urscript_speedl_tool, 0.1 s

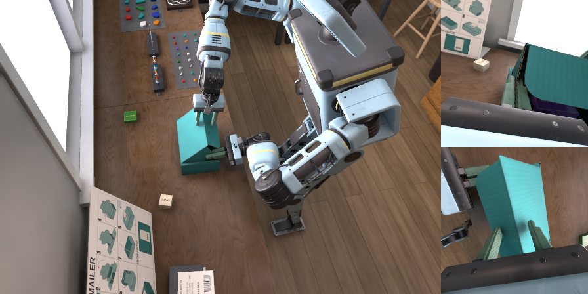R -29 1081 858, -13 98 -15, -98 -15 -14, 51. L -12 1146 748, -97 17 -16, -17 -1 99, 3. Base. Camera 1252, 2 82 57, 100 -3 0

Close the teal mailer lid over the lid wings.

speedl(in_tool([0.000, 0.000, 0.000, 0.00, 0.00, 0.00]), a=5) # right
rq_move(136) # right
speedl(in_tool([-0.003, -0.001, 0.000, 0.00, 0.00, 0.00]), a=5) # left
rq_move(215) # left
set_base([0.000, 0.000, 0.00])
